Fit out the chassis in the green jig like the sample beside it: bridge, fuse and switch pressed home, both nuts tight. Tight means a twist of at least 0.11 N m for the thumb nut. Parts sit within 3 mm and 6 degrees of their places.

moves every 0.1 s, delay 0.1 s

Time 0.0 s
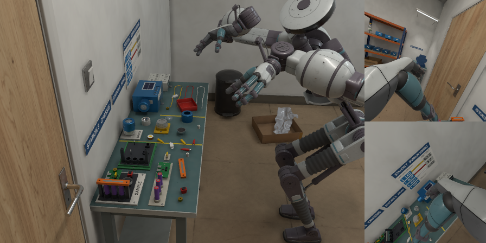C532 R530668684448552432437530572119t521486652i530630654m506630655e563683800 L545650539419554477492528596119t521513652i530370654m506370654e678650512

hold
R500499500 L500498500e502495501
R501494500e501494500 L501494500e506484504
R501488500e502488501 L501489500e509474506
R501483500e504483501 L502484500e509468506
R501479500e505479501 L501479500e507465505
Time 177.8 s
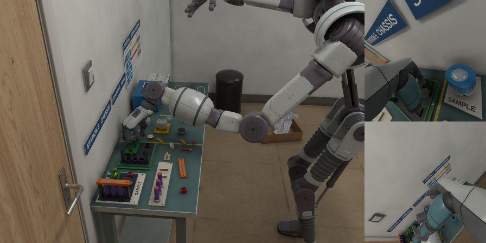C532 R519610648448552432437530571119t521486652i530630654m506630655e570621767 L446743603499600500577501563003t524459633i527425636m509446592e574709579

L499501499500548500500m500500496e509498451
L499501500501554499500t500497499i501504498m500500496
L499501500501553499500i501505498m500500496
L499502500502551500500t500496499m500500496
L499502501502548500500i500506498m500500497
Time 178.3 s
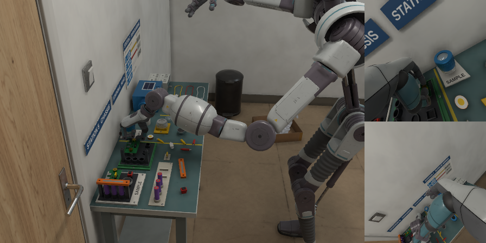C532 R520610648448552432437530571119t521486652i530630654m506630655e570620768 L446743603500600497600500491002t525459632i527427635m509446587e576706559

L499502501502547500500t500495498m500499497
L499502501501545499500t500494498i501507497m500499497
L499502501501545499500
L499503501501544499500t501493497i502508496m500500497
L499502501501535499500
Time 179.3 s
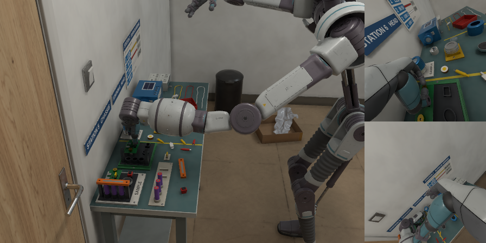C532 R519610648448552432437530571119t521486652i530630654m506630655e570621768 L445743603499600499535500406003t525459632i528427635m509444579e560687557

L500502500500496500500t500501500i500501500m500501501
L500501499500482500500i500499500
L501500499500467500500t500501500e526527485
L501499499500458500500t500501500i500498500e533538494
L501498499501454501500t500502500i500498500
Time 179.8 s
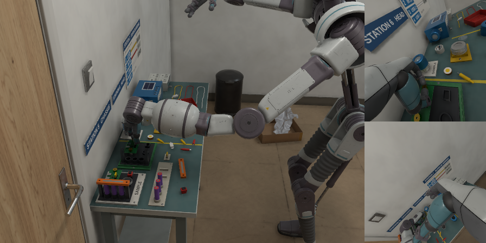C532 R519610648448552432437530571119t521486652i530630654m506630655e570621768 L445743603500600499555499416004t525460632i527426635m509445580e564692554

L501499500501453501500t500505500i499494500m500500501
L501499499500452501500t500506501i499492500m500501506e522526515
L501500500499452501500t500499501i499500500m499501513
L502501501499449501500t500496501i500505500
L502501501499445501500i500505500
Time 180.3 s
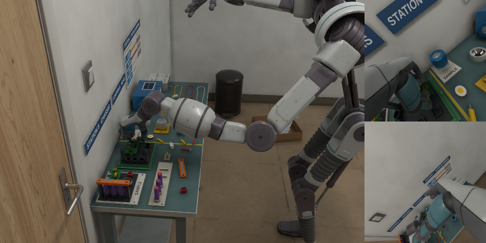C532 R519610648448552432437530571119t521486652i530630654m506630655e570620768 L446743602501600500598499482011t524465633i526420635m509446586e576707559

L502501502499445501500t500496500i501505500m500499502e495505540
L501500502498450501500i501505500e484491527
L500499500498463501500i499500500e482486512
Lt500501500
L501501499499504500500t500498498i500503498m500500499
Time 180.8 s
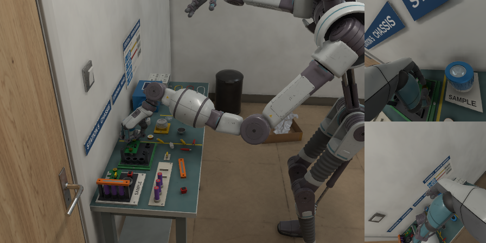C532 R519610648448552432437530571119t521486652i530630654m506630655e570620768 L446743603499600500579501561003t524459634i527426636m508446593e573708574

L500501500499525499500i501505498m500500497e509505481
L499501499499541499500m500501496
L498501500500551500500m500500496
L498501500501554500500t500498500m500500496
L499501501501551500500
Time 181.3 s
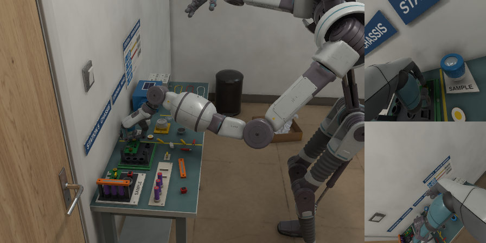C532 R519610648448552432437530571119t521486652i530630654m506630655e570621767 L446743602500600498598501521002t524459632i527427635m508446589e576707563

L499502501502548499500
L499502501502547499500m500500499
L499502501502546499500t501497499i501505498m500500498
L499502501501545500500
L499502502501545500500t501496499i501506498m500500498
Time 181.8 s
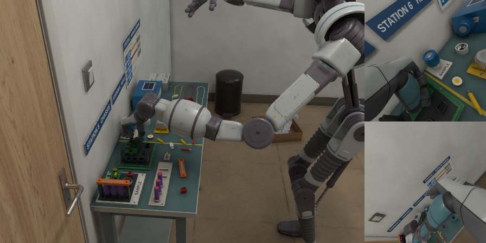C532 R520610648448552432437530571119t521486652i530630654m506630655e570621768 L445743603500600498581499441002t524458632i527427635m508446586e570697550

L500502502501543499500t500496499m500500498
L500502502501530499500t500498499i500502499m500500499
L500502501t500501500i500499500m500500501
L500501500500489499500
L501499499500470499500t500501500i500498500
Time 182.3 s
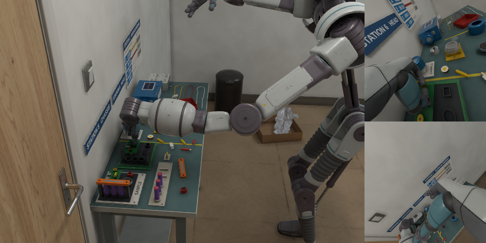C532 R519610648448552432437530571119t521486652i530630654m506630655e570621767 L445743603499600499536499407002t524459632i527427635m508446584e560687556

L501499499500459500500t500501500e532534489
L501498499501455501500t500503500i499497500
L501499500501454502500t500506501i499493500m500500502e528532504
L501499500500454502500t500505501m500500505
L501499501500454501500m500500506
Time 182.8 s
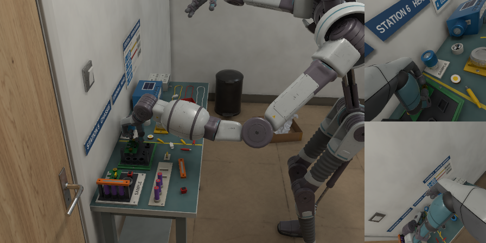C532 R519610648448552432437530571119t521486652i530630654m506630655e570621768 L445743602501600499580499440006t524461632i526424635m508446585e572700552

L501500500499452501500t500497500i501504500m500500506
L501500500499448501500t500495500
L501501501499445501500i500505500
L501500502499448501500i500505500e491502544
L501499502498456501500i500505500e484492531
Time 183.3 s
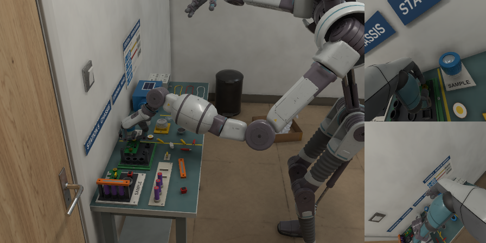C532 R519610648448552432437530571119t521486652i530630654m506630655e570620768 L446743602501600501596499529006t524461633i527423635m508446593e577709567

L500499499498473501500t500498500i500499500
L500500499498493500500t500497501i500499500
L500500499499517500500t500496500e506504488
L499499499499535500500t500500499i501503499
L499501498500548500500t500499498i501505498m500500497
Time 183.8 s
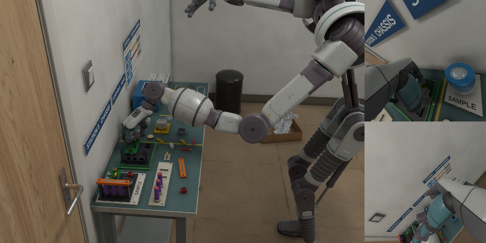C532 R519610648448552432437530571119t521486652i530630654m506630655e570621768 L446743603500600499582501557003t525458634i527424636m508446593e573708574

L498500499500554500500t500499499m500500496
L498501500501553500500m500500496
L498501501502550500500m500500497
L498501501502547499500
L498501501502546499500m500500498
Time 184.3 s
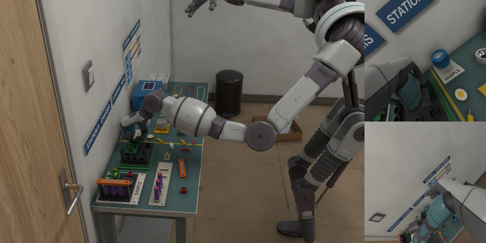C532 R520610648448552432437530571119t521486652i530630654m506630655e570621768 L446743603500600497597500475002t524458632i527426635m508446588e575703554

L499501501502545499500
L499502501502544500500
L499502501501544499500
L499501502501536499500i500501500
L499501501501520499500t500500501i500501500
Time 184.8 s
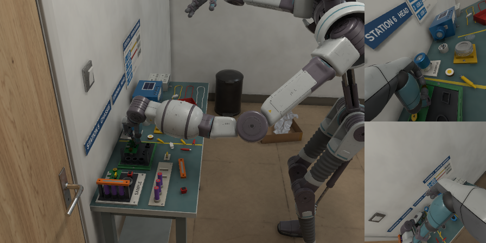C532 R519610648448552432437530571119t521486652i530630654m506630655e570621768 L445743603499600498558499419002t524458632i527426635m508446586e564691553

L500501501501499500500t500501500i500499500
L500500499500477500500
L501499499500462500500t500501500i500498500e529531487
L501498500501455500500t500502500i500498500e532537495
L501498500501454501500t500505500i499495500
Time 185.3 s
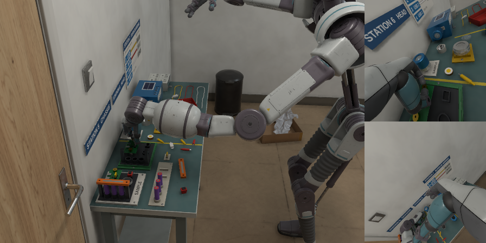C532 R519610648448552432437530571119t521486652i530630654m506630655e570621768 L445743603500600498560499420004t524459633i527425635m508446586e565693552

L501499500500453501500t500505500i499494500m500500503
L500498500500452501500m500500505e519525518
L501500501500450501500t500497501i500502501m500500506
L502501501499447501500i500504501
L501501501498445501500i501505500
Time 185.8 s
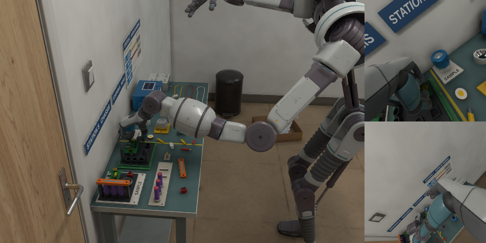C532 R519610648448552432437530571119t521486652i530630654m506630655e570621768 L446743602501600500599499489011t524464633i526420635m508446591e576707559

L501500501498448501500t500497500i501505500e493503545
L501499501498454501500i501505500e486492532
L500499500498470501500t500498500i499500500
L500500500498489501500t500497500
L500500500499513500500t500501499i500501499
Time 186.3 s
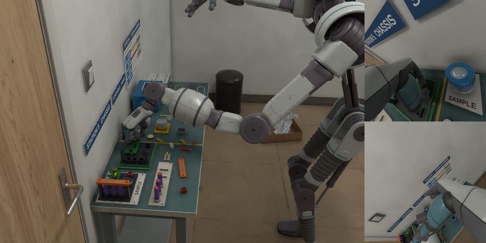C532 R519610648448552432437530571119t521486652i530630654m506630655e570620768 L446743603499600500578500563003t524459634i527426636m508446593e573708576

L499500500499532500500t500498498i501505498m500500499
L498501498500545500500m500500497
L498501499501553500500m500500496
L499501500501553500500m500500496
L499501500501550500500t500497500i501504499m500500496
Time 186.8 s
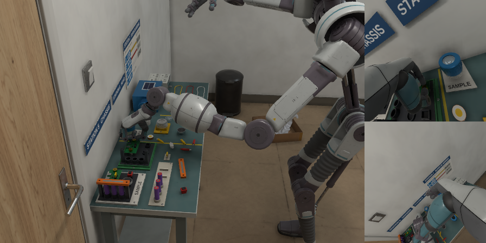C532 R519610648448552432437530571119t521486652i530630654m506630655e570621768 L446743602500600498597501524002t525459632i527427635m509446591e576707562

L499501501502548499500t500496499i501505498m500500496
L499501501502546499500m500500496
L499502501502545499500t501495498i501506497
L499502501501545500500i501507497m500500497
L499502501501545499500
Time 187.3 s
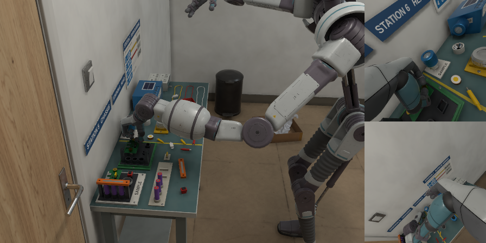C532 R519610648448552432437530571119t521486652i530630654m506630655e570621768 L445743603499600498577499436002t524459632i527427635m509446584e570697551

L499501502501539499500t500493498i501508497m500499497
L500501501501524499500
hold
L500502500t501492497m500500498
hold
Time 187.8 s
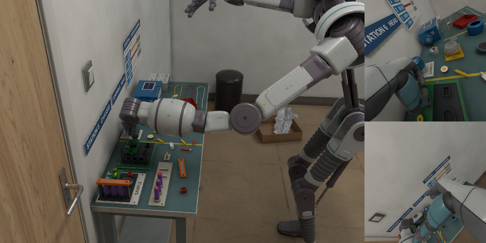C532 R519610648448552432437530571119t521486652i530630654m506630655e570621768 L445743603499600499535500406003t524459633i527427635m509445580e559686556

Lt501493497
Lt500497499i500503499m500500501
L500502500500499500500t500501500i500499500
L500501499500487500500
L500499498500471500500t500501500i500499500
L501499499500459500500t500501500i500499500e532537490
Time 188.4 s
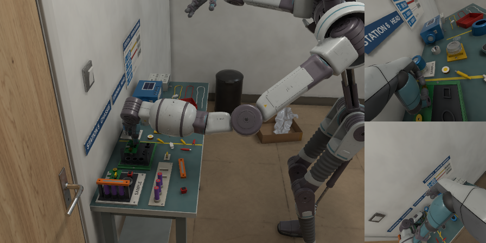C532 R519610648448552432437530571119t521486652i530630654m506630655e570621768 L445743603500600499545499411004t524460633i527426635m509445580e561687555

L501498499501455501500t500503500i500498500e533539500
L501500500501453501500t500506500i499493500m500500502
L500498499500452502500i499492500m500501507
L501499500499451501500m500500507
L501500500499450501500t500496501i501505500m500501510
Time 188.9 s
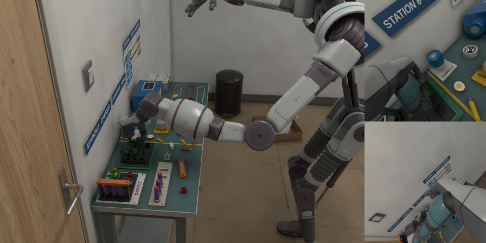C532 R519610648448552432437530571119t521486652i530630654m506630655e570620768 L446743602500600500595500469013t524465633i526419636m509445585e574703555

L501500501499447501500t500496501i501505500m500500507
L502502501499445501500i501505500
L502500502499448501500t500498500i500505500e490500540
L501498501498458501500i500505500
L500498499498476501500t500498500i500500499e491495523
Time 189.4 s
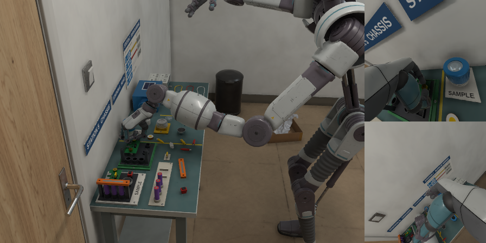C532 R519610648448552432437530571119t521486652i530630654m506630655e570621767 L447743602500600501584500554005t524461634i527425636m509445593e576710573

L500500500498496500500t500496500
L499500500499519500500t500496500
L499500499499536500500t500499499i500503500
L499501499500548500500t500499498i500505499m500500497
L498501499501554500500m500501496
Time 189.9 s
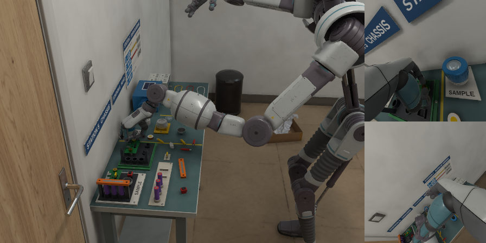C532 R519610648448552432437530571119t521486652i530630654m506630655e570621768 L446743602500600498593501536002t524458633i527425635m509445593e576709572

L498501500501553500500t500498499m500500496e498485454
L498501500501549500500m500500497
L499501500502547499500
L499501501502546499500m500500498
L499502501502545499500
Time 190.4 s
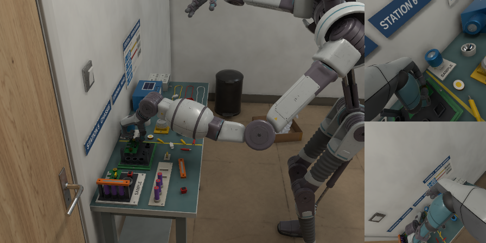C532 R520610648448552432437530571119t521486652i530630654m506630655e570621768 L445743603499600497587499451002t524458633i527427635m509446587e574702553

L499502501502544499500
L499502501501544499500
L499501502501535499500t500498500i500502500
L499501501501519499500t499500500i500501500
L500501500501496499500t500501500i500499500
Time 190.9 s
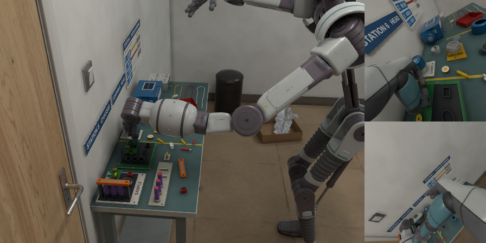C532 R519610648448552432437530571119t521486652i530630654m506630655e570621767 L445743603499600499537499407002t524459633i527427635m509446586e561688556

L501500499500475499500
L502499499500461500500t500501500i500498500e531534489
L501498499500455501500t500502500i500498500e533538498
L501499500501453501500t500505500i499494500m500500501
L500499500500452501500t500505500i499493500m500500503
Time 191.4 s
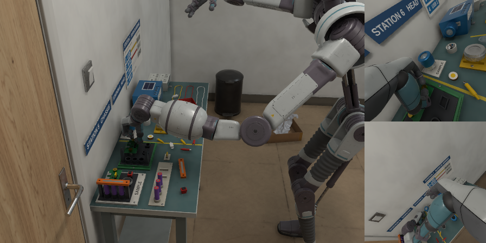C532 R519610648448552432437530571119t521486652i530630654m506630655e570621768 L445743603500600499572499431005t524460633i527425635m509446586e569698554

L501499500500452501500m500500505
L501500501500451501500t500497501i500503501m500500505
L501501500499447501500
L501501501499445501500i501505500m500500502
L502500502499447501500t500497500i501506500e494504547
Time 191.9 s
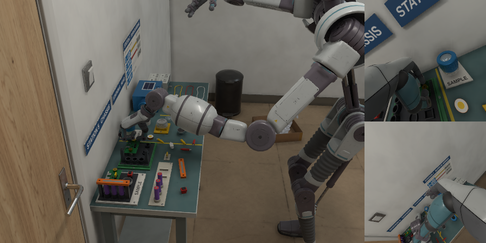C532 R519610648448552432437530571119t521486652i530630654m506630655e570621768 L446743602501600500600499509008t524462633i526422636m509446592e577709564

L501499501498455501500t500497500i501506500
L500499500498472501500i500500499
L500500500498491500500t500501500i500499499
L500501499498514500500t500499498i500504498m500500499
L499500500499533500500t500498499m500500497e508502465
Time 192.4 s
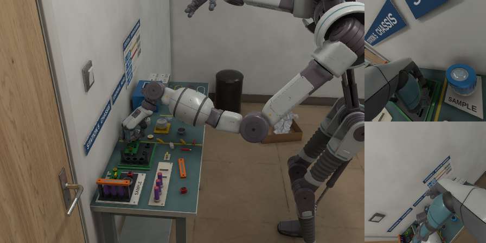C532 R519610648448552432437530571119t521486652i530630654m506630655e570621768 L446743602500600500578501562004t524459633i527425635m509446593e574709580

L499501499500547500500i501505499m500501496
L499501499501554500500t500497499i501505498m500500496
L499501500501554500500i501505498m500500496
L499502501501551500500t500496499i501506498m500500496
L499502501501549499500m500500496
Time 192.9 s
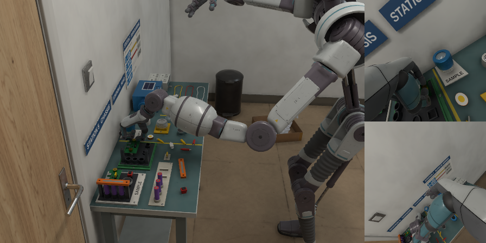C532 R520610648448552432437530571119t521486652i530630654m506630655e570621768 L446743603499600497599500485002t524459633i527427635m509446587e576707560

L499502501502547499500t500495498i501507497
L499502501502546499500t501495498m500499497
L499503501501545499500
L500503501501544499500t501493497i502508496m500499497
L500502501501536499500t500496499i501505498m500500499
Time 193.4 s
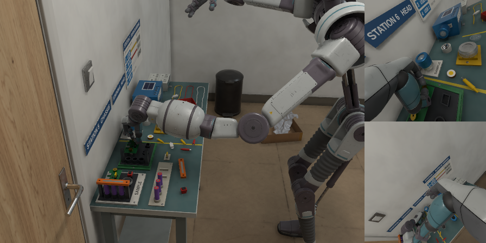C532 R520610648448552432437530571119t521486652i530630654m506630655e570621768 L445743603499600498557499418003t525459633i527428635m509445582e567694553

L500502501501520499500t500499500i500501500m500501501
L500502500500499499500t500501500i500499500
L501501499500477499500i500499500
L501500499501462500500t500502500i500498500e530533489
L501498499501455501500i499498500e534539497
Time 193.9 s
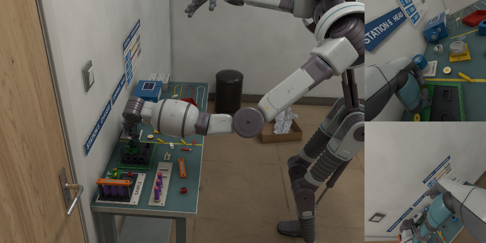C532 R519610648448552432437530571119t521486652i530630654m506630655e570621768 L445743603500600498553499415004t525460633i527426635m509446583e562690555

L501498499501453501500t500505500i499495500
L501499500500452501500t500506501i499491500m500500505
L501500500500452501500t499504501i499493500m500500507e520526519
L501500501499451501500t499497500i500504500m500500509
L501500500499448501500t500495500i501505500
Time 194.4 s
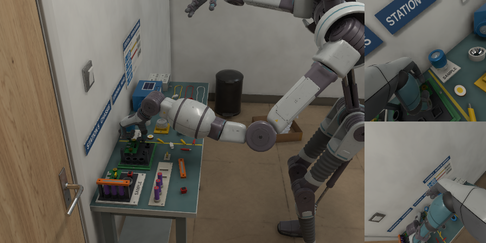C532 R519610648448552432437530571119t521486652i530630654m506630655e570621768 L446743602500600500598500480013t524466633i526418635m509446588e576706558

L501500501499445501500t500495500i501505500
L502501501499447501500i500505500e491500536
L502501502498453501500i500505500e482487520
L500499499498470501500t500499500i500500499
L500500499498489500500t500497500i500499499e492492501
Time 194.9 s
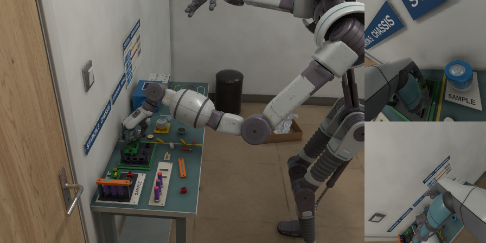C532 R519610648448552432437530571119t521486652i530630654m506630655e570621767 L446743603500600501583500556004t524460633i526425636m509446593e574709574

L501501499499513499500t500496500e504503489
L499500499499532500500t500499499i500502500
L499501499500546500500t500499498i500504499m500500498
L498500499501553500500i501505499m500500496
L498501500501554500500t500498499
